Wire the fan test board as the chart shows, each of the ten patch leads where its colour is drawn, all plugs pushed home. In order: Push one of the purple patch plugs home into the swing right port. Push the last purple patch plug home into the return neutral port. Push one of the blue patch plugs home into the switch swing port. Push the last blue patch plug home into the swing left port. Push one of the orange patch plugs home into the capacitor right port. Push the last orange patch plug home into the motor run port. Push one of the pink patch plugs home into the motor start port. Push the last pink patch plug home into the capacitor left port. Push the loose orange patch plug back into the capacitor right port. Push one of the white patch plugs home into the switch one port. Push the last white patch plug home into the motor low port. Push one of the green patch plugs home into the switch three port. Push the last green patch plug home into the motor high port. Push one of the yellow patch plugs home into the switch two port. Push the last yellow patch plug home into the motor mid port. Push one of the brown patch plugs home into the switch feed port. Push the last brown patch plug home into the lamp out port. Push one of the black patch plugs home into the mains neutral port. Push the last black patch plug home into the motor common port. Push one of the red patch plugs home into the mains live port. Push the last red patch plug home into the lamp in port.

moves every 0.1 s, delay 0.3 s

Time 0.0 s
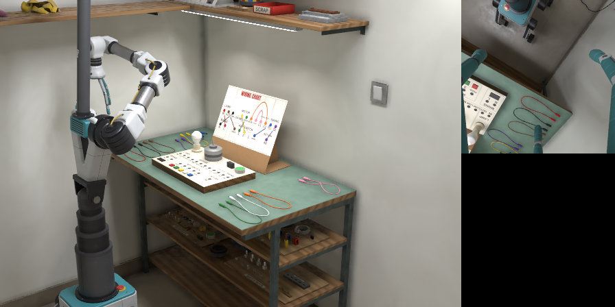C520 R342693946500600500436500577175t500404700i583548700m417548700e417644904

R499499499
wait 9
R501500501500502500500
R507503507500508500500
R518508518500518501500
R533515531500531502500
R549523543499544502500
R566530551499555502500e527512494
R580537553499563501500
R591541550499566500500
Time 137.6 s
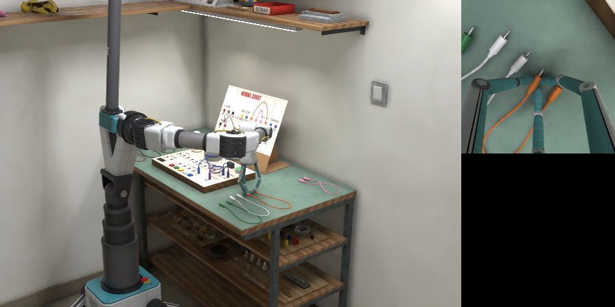C520 R515774885500600500563500577011t500485699i508506700m491506698e497687798

hold
R499498499t500510497i490492495m507494497
R499496500i489491495m508494496
R497490500500504500500
R496482502500509500500
R493472503501519500500
R492464503501529499500
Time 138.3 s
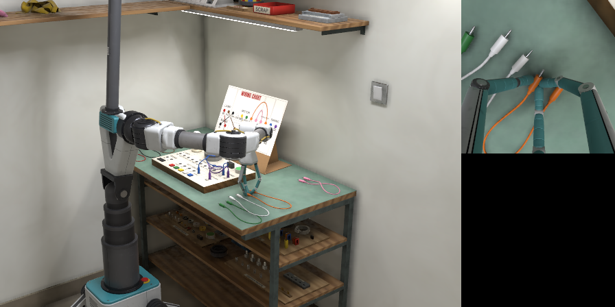C520 R515774884500600500563500577007t500486699i504505699m494505698e497687798

R490457504501542499500e497487495
R489453504501551499500
R488450506502558499500
R487450506503562499500
R485453506504563500500
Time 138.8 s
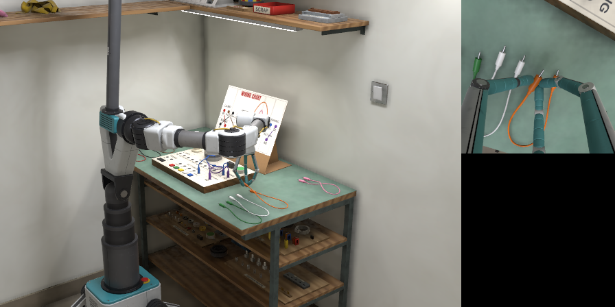C520 R513761886501600501588498547007t500486699i504505699m494505698e496684797

R482457507504564500500
R477465510504564501500
R471473513504564501500
R465482517505564501500
R459490519505564501500
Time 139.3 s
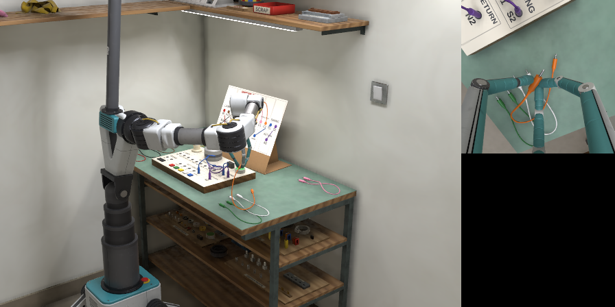C520 R507741888504600504591498459007t500486699i504505699m494505698e496679798

R455495521506564502500e503481515
R453498522506564502500e504478520
R452498523507564502500e505479522
R452500522507563503500e506485528
R453502522507559503500e506484530
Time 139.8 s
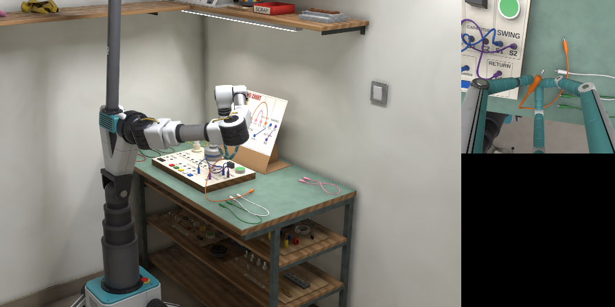C520 R492735896507600506521504402007t500486699i504505699m494505698e498674804

R454504520507553503500
R457512514505543502500
R462521507504532502500
R468534496503520502500
R475542486502511501500
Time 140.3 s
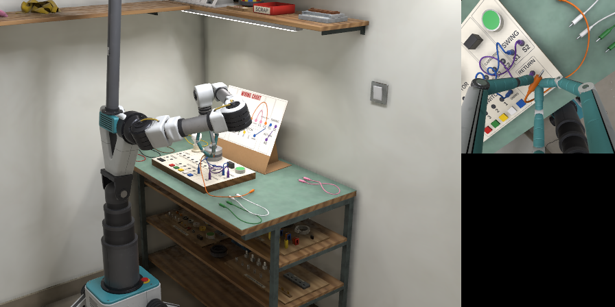C520 R470737906511599508434513426007t500486699i504505699m494505698e501663820

R481545479e503519491
R487541478
R491532481
R493523486
R496512492
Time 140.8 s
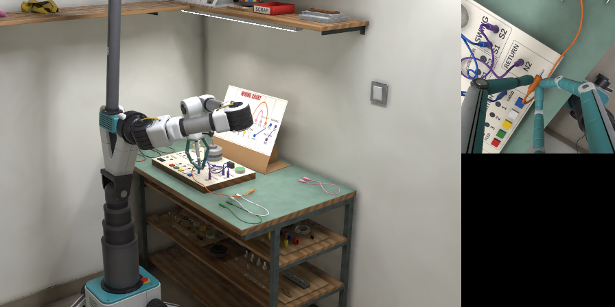C520 R461752901511599509422514440007t500486699i504505699m494505698e503667824

hold
hold
hold
R493501497
R488503493
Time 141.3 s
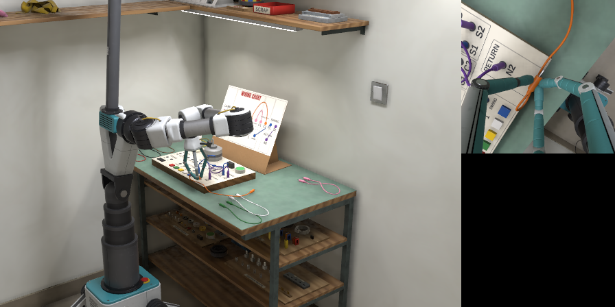C520 R459760897511599509422514440007t500486699i504505699m494505698e503672821

R486505491
R489505493
R488506497500499501500e496481504
R489506498e488449512
R496504498500500500500e482434511
R505502502e486458503
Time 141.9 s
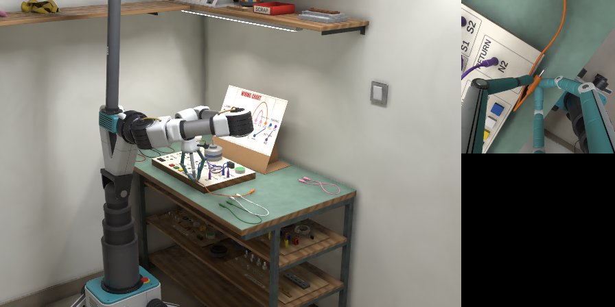C520 R456761894511599509422514440007t500486699i504505699m494505698e503672822

R512502506
R515501510
R513499509
hold
R501498502
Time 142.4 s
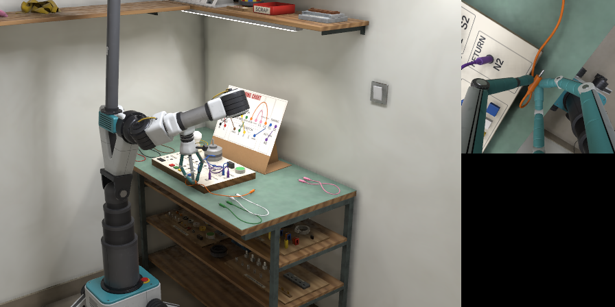C520 R455764894511599509422514439006t500486699i504505699m494505698e499655826

hold
R499499501
hold
hold
R497501500500499499500
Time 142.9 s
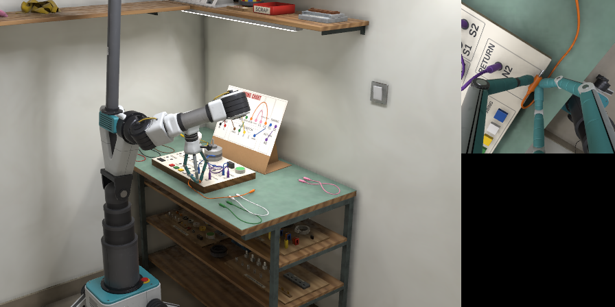C520 R459764897511599509422514439006t500486699i504505699m494505698e499656825

R496503500499499499500t500508498i494492497m504497499
R495505500496499496500t500507498i496493497m502498499
R495505502493500494500t500506498i497494498m501498499
R495504504487501489500t500505499i498495499m500499500
R494502506482503485500i499495499e488477593
R493502507479504481500t500504499i499496499m499499500
